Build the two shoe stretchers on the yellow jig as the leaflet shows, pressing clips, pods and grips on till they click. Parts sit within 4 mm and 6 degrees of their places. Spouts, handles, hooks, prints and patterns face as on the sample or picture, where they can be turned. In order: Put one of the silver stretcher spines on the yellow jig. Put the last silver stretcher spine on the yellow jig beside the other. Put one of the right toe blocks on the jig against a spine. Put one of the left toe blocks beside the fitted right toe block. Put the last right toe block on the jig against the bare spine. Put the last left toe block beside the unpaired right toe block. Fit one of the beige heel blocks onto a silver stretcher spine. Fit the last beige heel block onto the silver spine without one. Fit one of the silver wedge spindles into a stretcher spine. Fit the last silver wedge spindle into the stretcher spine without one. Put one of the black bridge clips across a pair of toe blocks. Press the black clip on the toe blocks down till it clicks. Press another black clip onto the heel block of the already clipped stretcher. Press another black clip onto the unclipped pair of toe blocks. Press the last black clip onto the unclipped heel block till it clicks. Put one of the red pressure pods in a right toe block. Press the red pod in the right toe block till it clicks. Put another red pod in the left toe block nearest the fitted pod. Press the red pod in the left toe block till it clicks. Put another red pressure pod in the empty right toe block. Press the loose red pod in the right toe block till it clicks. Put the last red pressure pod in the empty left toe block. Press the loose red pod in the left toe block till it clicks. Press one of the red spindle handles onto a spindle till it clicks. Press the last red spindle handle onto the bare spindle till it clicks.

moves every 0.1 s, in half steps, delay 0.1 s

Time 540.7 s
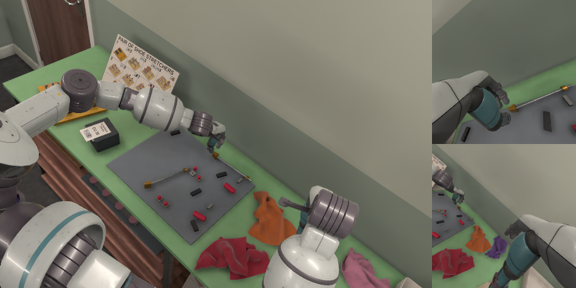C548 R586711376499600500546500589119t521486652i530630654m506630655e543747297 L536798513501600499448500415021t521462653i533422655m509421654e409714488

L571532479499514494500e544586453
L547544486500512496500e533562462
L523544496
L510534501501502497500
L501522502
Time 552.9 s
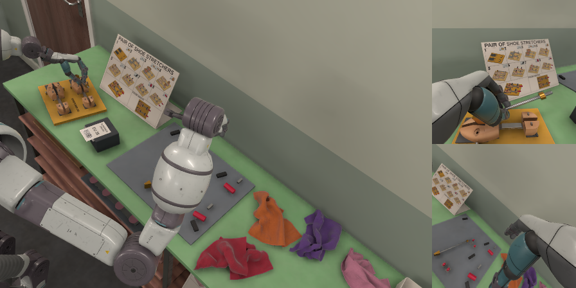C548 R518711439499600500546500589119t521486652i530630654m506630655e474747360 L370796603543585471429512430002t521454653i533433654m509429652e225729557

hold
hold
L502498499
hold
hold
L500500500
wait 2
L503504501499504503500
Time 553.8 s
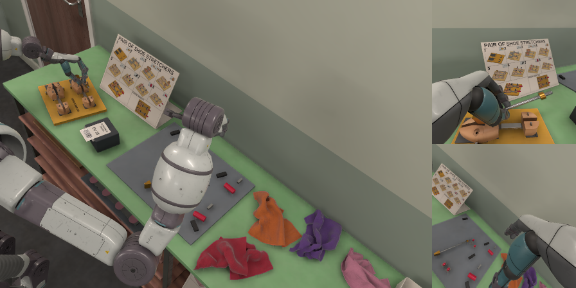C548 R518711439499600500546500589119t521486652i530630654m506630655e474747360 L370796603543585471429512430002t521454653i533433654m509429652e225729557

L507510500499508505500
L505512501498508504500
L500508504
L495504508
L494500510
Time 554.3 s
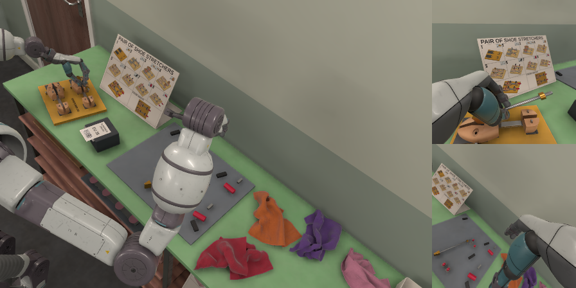C548 R518711439499600500546500589119t521486652i530630654m506630655e474747360 L371799604540586468426509433002t521454653i533433654m509429652e227731558

L495506508504500502500e501492502
L500514500509500504500e505486504
L506524490519500512500e509480507
L509530483529500518500e512480509
L511530479533500520500
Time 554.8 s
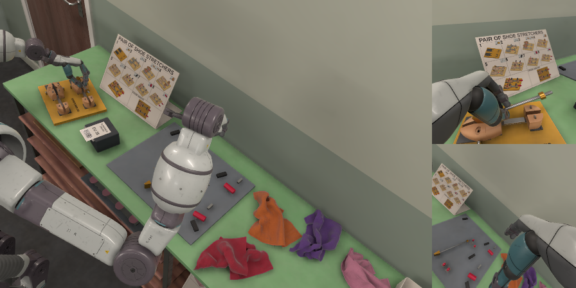C548 R518711439499600500546500589119t521486652i530630654m506630655e474747360 L370803604535590476425511434002t521454653i533433654m509429652e228729558

L510532482535500519500
L508534486532500518500
L505532492528500516500
L502526496517500509500
L502518499
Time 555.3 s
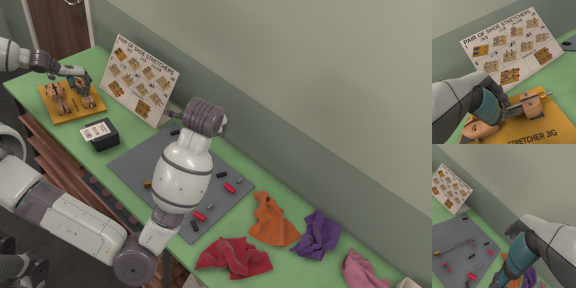C548 R518711439499600500546500589119t521486652i530630654m506630655e474747360 L372812602521598501423517438002t521454653i533433654m509429652e232732559

L499512498501500502500
L500506500
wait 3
L500504500t504486496i498510496m499506497
L500506500t501495499i499504499m500502499
L500504500t500501500i500499500m500499500
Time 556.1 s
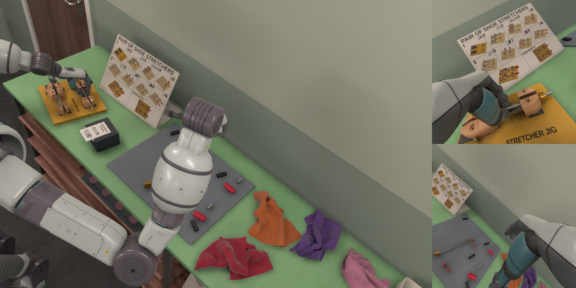C548 R518711439499600500546500589119t521486652i530630654m506630655e474747360 L372814602520598502423517438002t521454653i533433654m509429652e233734559

hold
L500502500t500501500m500499500
L500500500t500502500i500500499
L500496500t500504500i500498499m500497499
L500490500t500506500i499496499m500497499
L500470500
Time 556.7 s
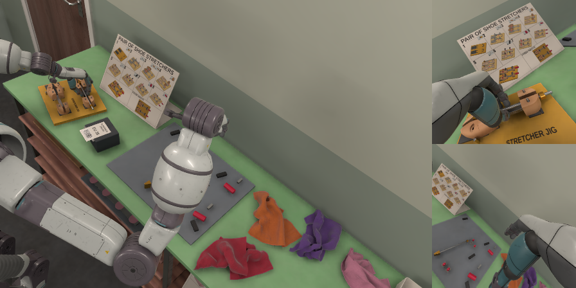C548 R518711439499600500546500589119t521486652i530630654m506630655e474747360 L372813602520598502423517438009t520457653i534430654m509426652e233734559

L500452500t501503500i500495501m500498501e493468504
L500432500m500499502
L500426500t501500500
L500428500m500501501
L500438500
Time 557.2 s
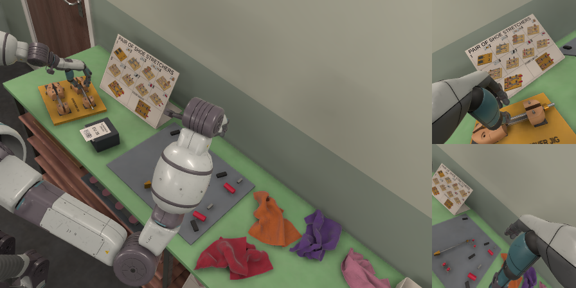C548 R518711439499600500546500589119t521486652i530630654m506630655e474747360 L372799602520598502423517438016t521460653i533424655m509423654e231727560

L500458500
L500472500
L500488500
hold
hold
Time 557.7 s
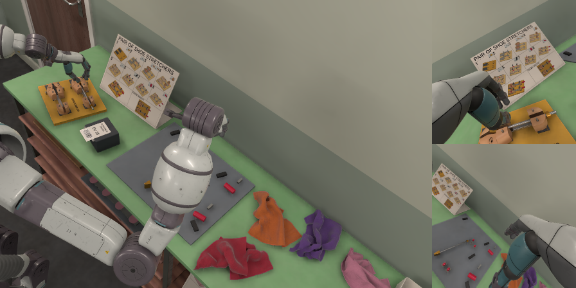C548 R518711439499600500546500589119t521486652i530630654m506630655e474747360 L372791601520598502423517438016t521460653i533424655m509424654e229722560

hold
B500499500
B498496500
B494491500
B489485500
B485478499
B482472499
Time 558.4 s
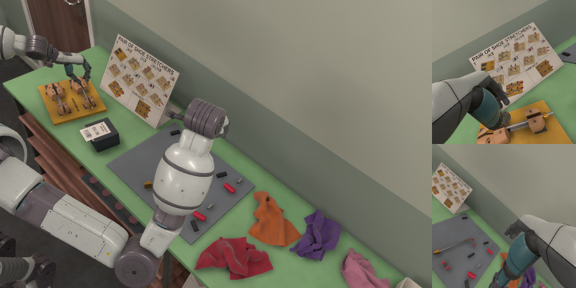C548 R519711437499600500546500589119t521486652i530630654m506630655e476747357 L373791600520598502423517438016t521460653i533424655m509424654e231722557

B479467499
B477465500
B476463500
B476463499
B476464499
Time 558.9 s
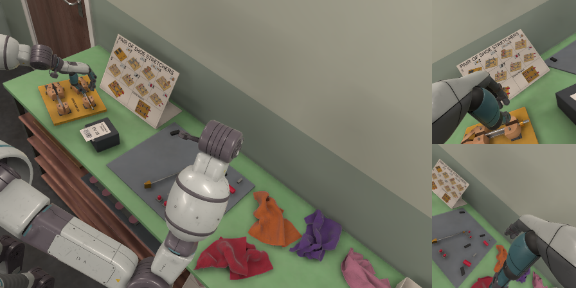C548 R530711418499600500546500589119t521486652i530630654m506630655e486747340 L384791581520598502423517438016t521460653i533424655m509424654e241722540

B478466499
B480469500
B483474500
B486479500
B491486499
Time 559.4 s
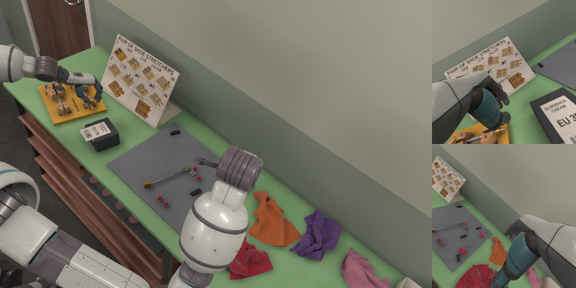C548 R539711401499600500546500589119t521486652i530630654m506630655e495747322 L394790565520598502423517439016t521460653i533424655m509424654e251722523

B495493500
hold
hold
L498502504
hold
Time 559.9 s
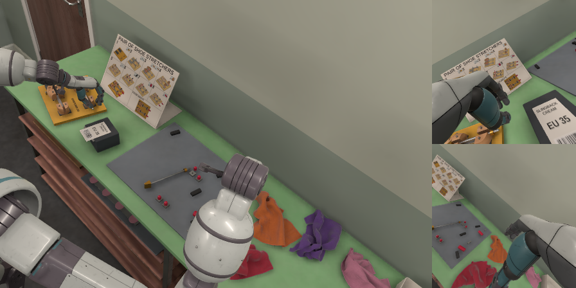C548 R541711396499600500546500589119t521486652i530630654m506630655e498747318 L396791560520598502423517439016t521460653i533424655m509424654e253722519

hold
hold
hold
hold
hold
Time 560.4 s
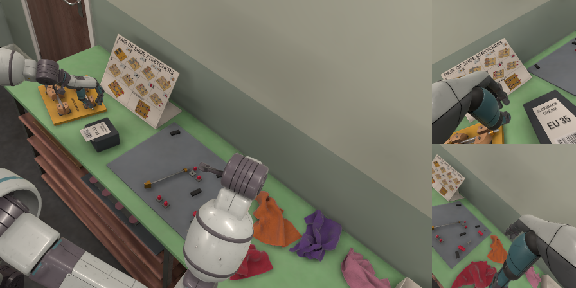C548 R542711396499600500546500589119t521486652i530630654m506630655e498747318 L396791560520598502423517439016t521460653i533424655m509424654e253722519

hold
L508494493t500502500i500497500m500498500
L517492485500498500500
L532494472500490500500
L547502461499480503500
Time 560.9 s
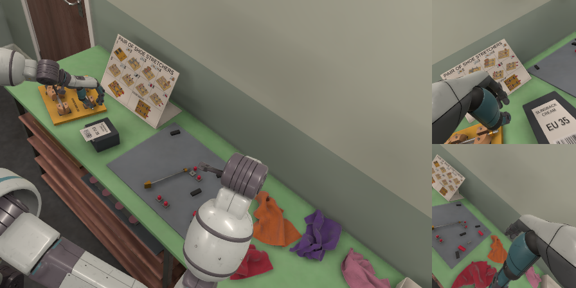C548 R541711396499600500546500589119t521486652i530630654m506630655e498747318 L398790558520598502423517438019t521462653i533422655m509423654e254722519

L563504446498470504500
L573508436499464505500
L583510428499462505500e607532523
L586512426499460505500e624530522
L588510425498458504500e635530516
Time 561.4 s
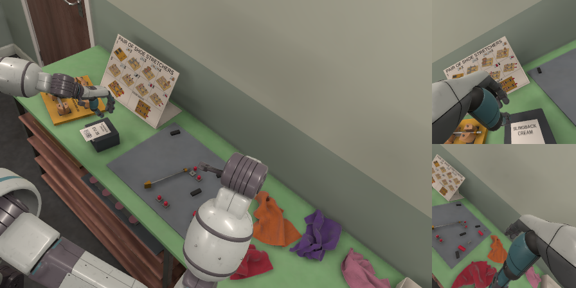C548 R541711396499600500546500589119t521486652i530630654m506630655e498747318 L413791545516599505441514421020t521462653i533422655m509422654e272729523

L587512423498458504500
L587510423498460504500
L587512423496460505500
L587512423496458505500
L587514423496458505500e661490477
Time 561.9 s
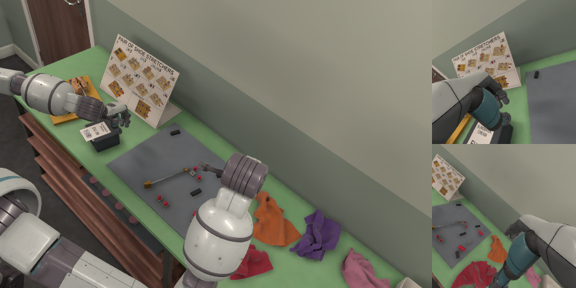C548 R541711396499600500546500589119t521486652i530630654m506630655e498747318 L432794528513599506468510406020t521462653i533422655m509422654e306737524

L587514423496458505500e664452475
L588510425498460504500e664430468
L584514422497460502500e658440453
L583512425497460502500e648458440
L584512427495458503500e637490428
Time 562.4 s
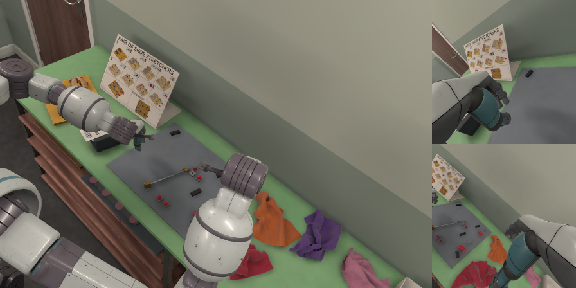C548 R541711396499600500546500589119t521486652i530630654m506630655e498747318 L455798507507600506508505400020t521462653i533421655m509422654e346729517

L583516425494460501500e624522419
L581518429496462500500e610534414
L575518435497464499500
L561526443497468499500
L548528455497474499500
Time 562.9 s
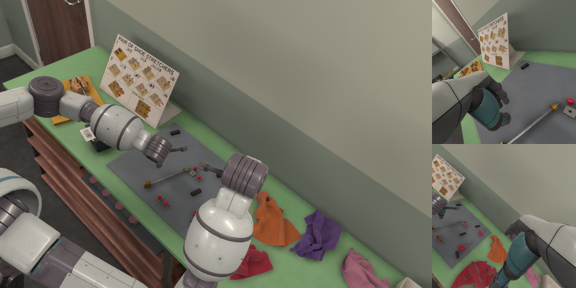C548 R542711396499600500546500589119t521486652i530630654m506630655e498747318 L476801489505600504541502409020t521462653i533421655m509422654e377732496

L528530476499484498500
L511530491
L500520500
L500508500
L500500500
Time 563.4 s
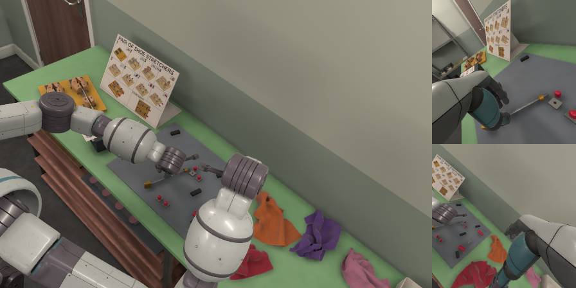C548 R541711396499600500546500589119t521486652i530630654m506630655e498747318 L482808483505600503553500415020t521462653i533421655m509422654e385737486

hold
hold
L500510500
L500522500
L500532500498500501500
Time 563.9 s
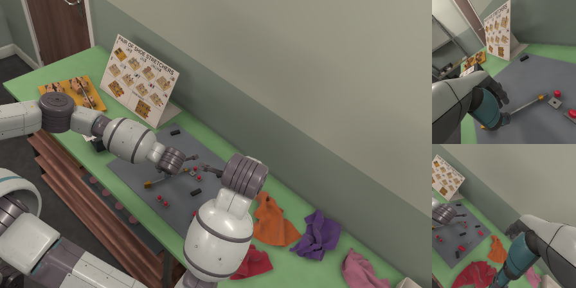C548 R541711396499600500546500589119t521486652i530630654m506630655e498747318 L482809483505600503553500415020t521462653i533421655m509422654e385737486

L500532500
L500530500
L500526500
L500522500
L500516500
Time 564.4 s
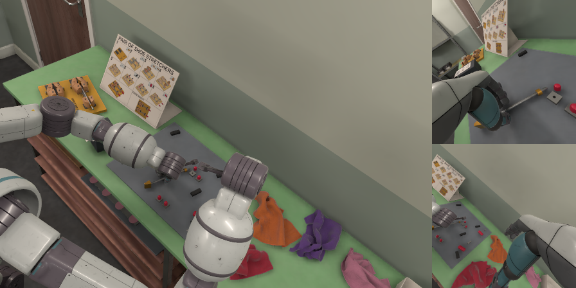C548 R541711396499600500546500589119t521486652i530630654m506630655e498747318 L482816483505600503553500415020t521462653i533421655m509422654e386741484

L500510500
L500506500m500500501
Lt500497500i500504500m500502501
Lt500495500i500505500m500504501
Li500505500
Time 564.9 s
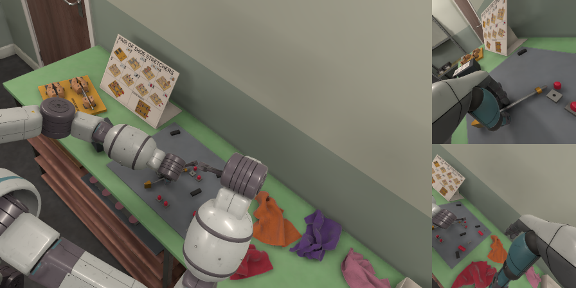C548 R541711396499600500546500589119t521486652i530630654m506630655e498747318 L482818483505600503553500415020t521463653i533422655m509422654e386741484

Lt500496500i500506500m500504500
Lt500496500i500505500m500505500
Lt500496500i500506500
Lt500496500i500506499m500504500
Lt500495500i500501499m500504500
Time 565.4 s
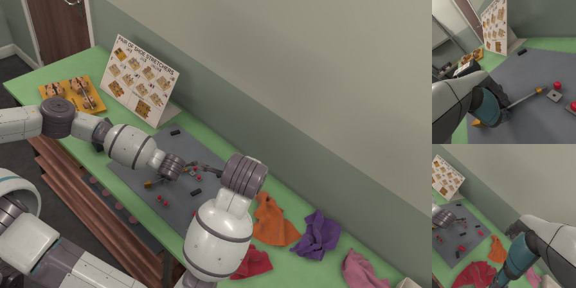C548 R541711396499600500546500589119t521486652i530630654m506630655e498747318 L482818483504600503553500415007t521456653i534430655m509429654e386741483

Lt500500499m500504500
Lt500496499i499504499m500501500
Lt501488496i499509498m499504498
Lt502479494i498511497m499506497
L502504499t502477492i498511496m499508496
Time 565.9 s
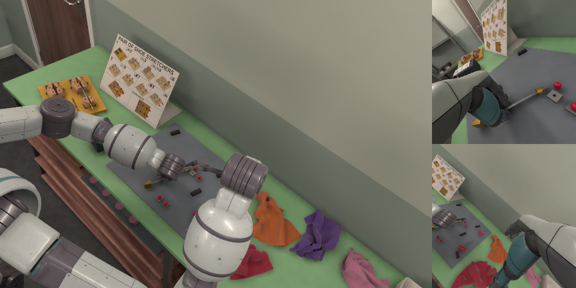C548 R541711396499600500546500589119t521486652i530630654m506630655e498747318 L482818483505600503553500415004t521456653i534432655m509431654e386741484

L500498500i497512496
L500488500m499509496
L498478501
L500466500e497490506
L500456500
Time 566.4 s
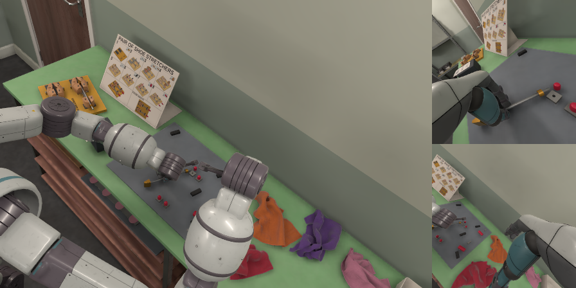C548 R542711396499600500546500589119t521486652i530630654m506630655e498747318 L482816483505600503553500415002t521454653i534433655m508431654e386740484

L500444500
L500434500
L500430500
L500434500
L500440500
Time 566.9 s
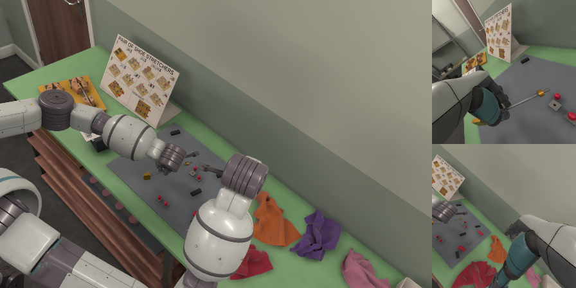C548 R541711396499600500546500589119t521486652i530630654m506630655e498747318 L482802483505600503553500415002t521454653i534433655m508431654e385734487

L500450500
L500462500
L500476500
L500484500e501484502
Le501488502
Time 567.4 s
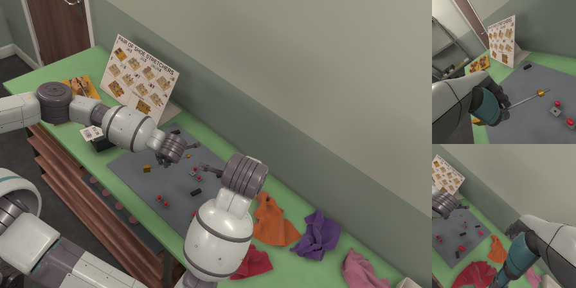C548 R541711396499600500546500589119t521486652i530630654m506630655e498747318 L482791483505600503553500415002t521454653i534433655m508431654e385728489

hold
hold
hold
hold
B501502500
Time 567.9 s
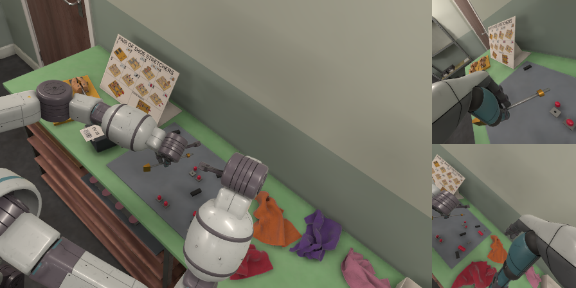C548 R541711396499600500546500589119t521486652i530630654m506630655e498747318 L482790483505600503553500415002t521454653i534433655m508431654e386726489

B502506500
B503511500
B504516500
B505520500
B506524500
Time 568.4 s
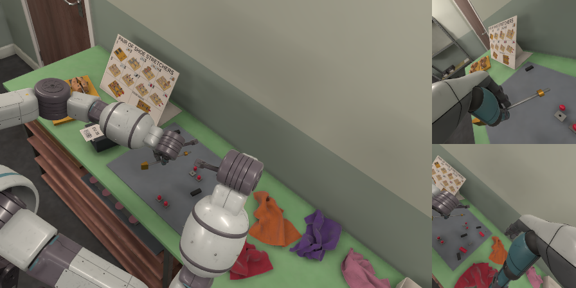C548 R538711399499600500546500589119t521486652i530630654m506630655e495747321 L479791486504600503553500415002t521454653i534433655m508431654e383726492

B507527500
B508530500
B509533499
B509536499
B510538500
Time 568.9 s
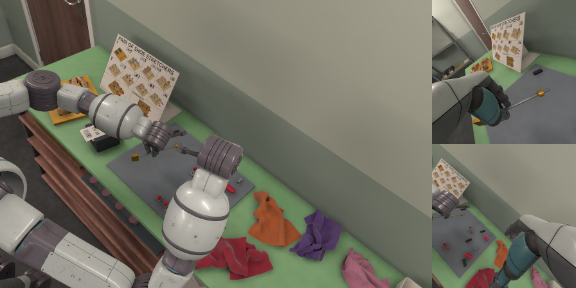C548 R527711409499600500546500589119t521486652i530630654m506630655e484747330 L468791496505600503553500415002t521454653i534433655m508431654e372726501

B510540500
B511540500
B511541499
B511541500
B510540500
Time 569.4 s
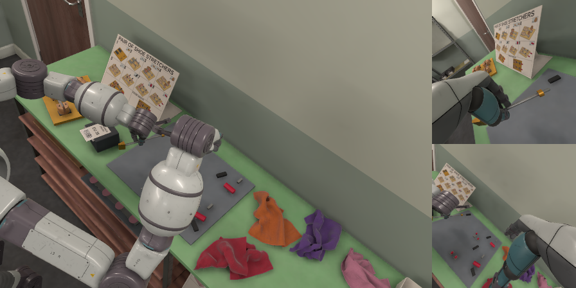C548 R511711424499600500546500589119t521486652i530630654m506630655e469747344 L452791510505600503552500415002t521454653i534433655m508431654e357726515

B510539500
B510537500
B510535500
B509532500
B508529499
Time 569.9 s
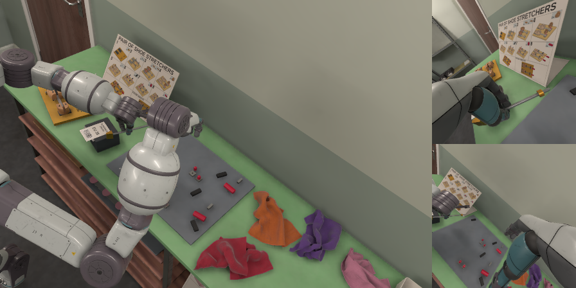C548 R496711437499600500546500589119t521486652i530630654m506630655e454747358 L437790524505600503552500415002t521454653i534433655m508431654e342726529

B506526499
Lt504479493i497512495m500510495 B505522500
B505518500
B504514500
B503509500
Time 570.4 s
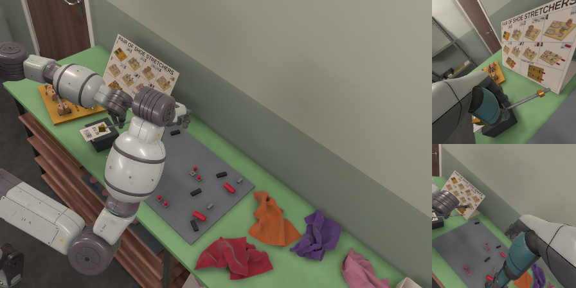C548 R487711445499600500546500589119t521486652i530630654m506630655e444747366 L428790532505600503552500415002t521455653i533433655m509431654e332726538

B501505500
hold
hold
hold
hold
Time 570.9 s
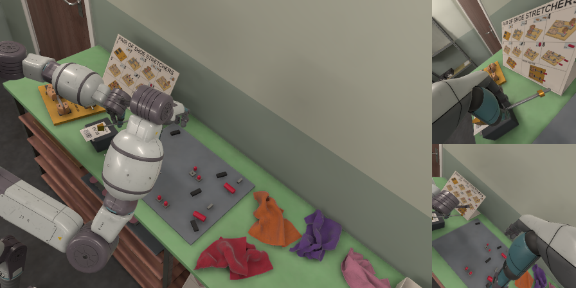C548 R486711446499600500546500589119t521486652i530630654m506630655e442747368 L427790533505600503552500415002t521455653i533433655m509431654e330726539

hold
L497486502
L493474504500502500500
L479472512501510497500
L461480525501520495500
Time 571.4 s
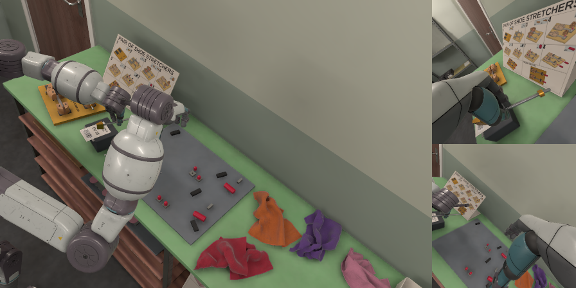C548 R486711446499600500546500589119t521486652i530630654m506630655e442747368 L427788533505600503551500414002t521455653i533433655m509431654e330725540

L442488539502530492500
L431492548504534491500
L425496549504536491500t504478492i498510496e392460585
L425496549501538490500e386450579
L424498548501538490500e378460572
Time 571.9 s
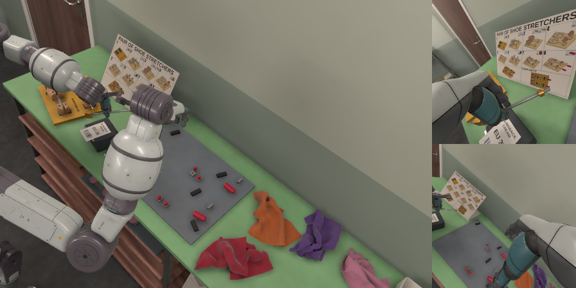C548 R486711446499600500546500589119t521486652i530630654m506630655e442747368 L411786544514599504526500403002t521455653i533433655m509431654e310719558

L425500549499538491500
L423502550498538489500
L424500552498538489500
L424502552498538489500
L426502551498538489500
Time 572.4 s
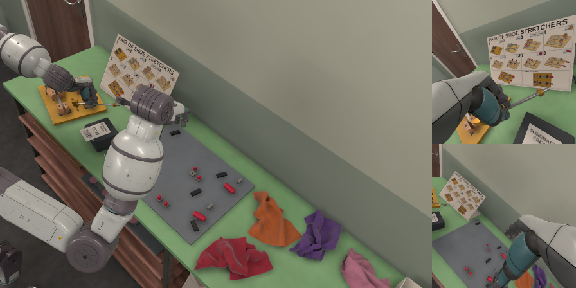C548 R486711446499600500546500589119t521486652i530630654m506630655e442747368 L393786556523597498492499400002t521454653i533433655m509431654e277713574

L426502551496536489500
L426502551496536489500
L427502553496538489500
L427504553494538490500e355514495
L425504554492538491500e365510487
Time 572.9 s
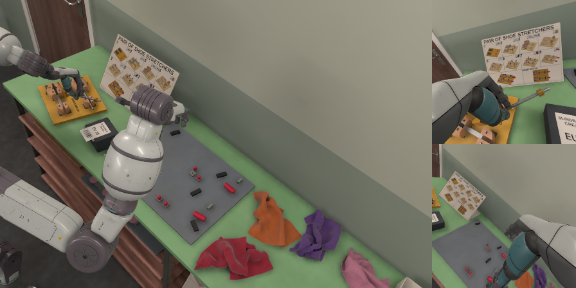C548 R486711446499600500546500589119t521486652i530630654m506630655e442747368 L375787568529595486460499408002t521454653i533433655m509431654e241713579

L425508554492538491500m499511494e380498482
L428504554491538489500e393482480
L429506553491538489500e409474480
L435508550492534491500
L438508548493532492500
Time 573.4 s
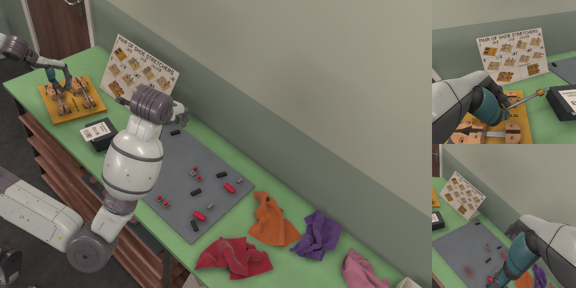C548 R486711446499600500546500589119t521486652i530630654m506630655e442747368 L356789580529591470432498427002t521454653i533433655m510432654e212712575

L447514543492530495500
L455518538492526495500
L471526526494518497500
L485530514496510498500e496520498
L498522504
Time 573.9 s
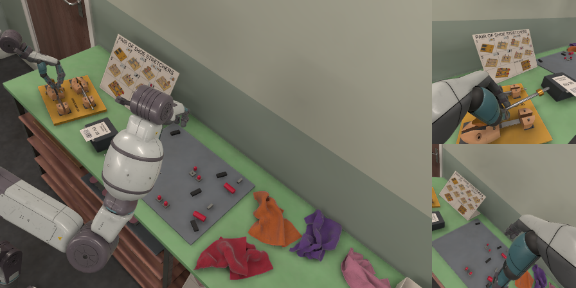C548 R486711446499600500546500589119t521486652i530630654m506630655e442747368 L345794588525588459418498443002t521454653i533433655m510432654e202712572

hold
hold
hold
L498498501
hold
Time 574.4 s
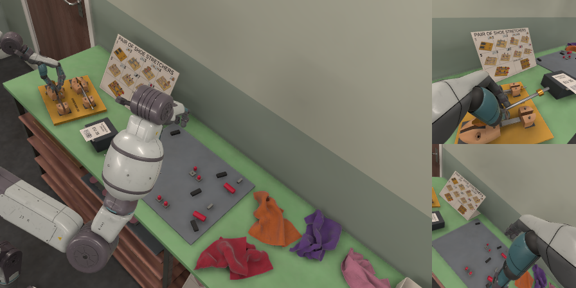C548 R486711446499600500546500589119t521486652i530630654m506630655e442747368 L345796588525588459417498444002t521454653i533433655m510432654e203713572

hold
L500502500501502502500
L503508501500506504500
L503510501498508504500
L501508502
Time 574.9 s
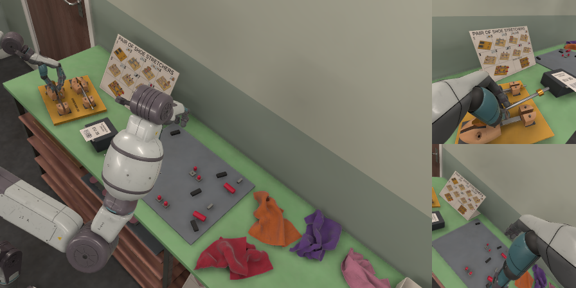C548 R486711446499600500546500589119t521486652i530630654m506630655e442747368 L345797588523588458416496446002t521454653i533433655m510432654e204713572

L497506506
L494500510
L495504508503500501500
L498510501506500503500
L503520494515500510500
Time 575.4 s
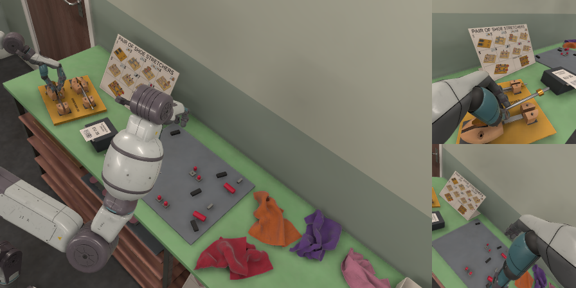C548 R486711446499600500546500589119t521486652i530630654m506630655e442747368 L344799590522588458415496447002t521454653i533433655m510432654e204715573

L509524488525500515500
L512528481533500520500
L511532479534500522500e543470514
L509532483533500520500e542488512
L507532489529500518500e536506509
